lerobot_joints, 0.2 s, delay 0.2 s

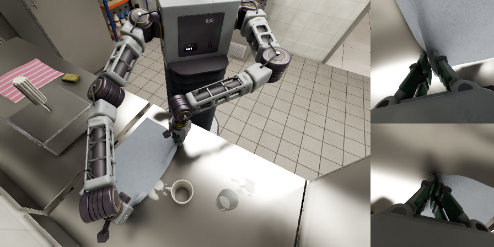R joints 66 35 -50 47 58 -95 47, 727 -448 19, -1 -1 -100, -69 -73 2, 3. L joints 85 -3 -98 80 88 -81 39, 471 -187 19, -2 -2 -100, -69 -72 3, 15. Torso joints 328. Camera 847 -264 705, -55 15 -82, 24 97 2
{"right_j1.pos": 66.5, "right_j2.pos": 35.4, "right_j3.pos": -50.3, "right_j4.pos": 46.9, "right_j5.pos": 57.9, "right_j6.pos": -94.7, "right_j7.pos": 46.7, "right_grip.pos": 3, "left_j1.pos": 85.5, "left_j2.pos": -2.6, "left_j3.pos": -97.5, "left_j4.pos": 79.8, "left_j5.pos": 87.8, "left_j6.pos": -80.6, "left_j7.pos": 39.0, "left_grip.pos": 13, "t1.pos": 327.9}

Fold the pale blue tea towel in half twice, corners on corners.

{"right_j1.pos": 66.5, "right_j2.pos": 35.4, "right_j3.pos": -50.3, "right_j4.pos": 46.7, "right_j5.pos": 57.9, "right_j6.pos": -94.7, "right_j7.pos": 46.7, "right_grip.pos": 5, "left_j1.pos": 85.2, "left_j2.pos": -3.4, "left_j3.pos": -97.9, "left_j4.pos": 79.8, "left_j5.pos": 87.2, "left_j6.pos": -80.4, "left_j7.pos": 40.0, "left_grip.pos": 5, "t1.pos": 327.7}
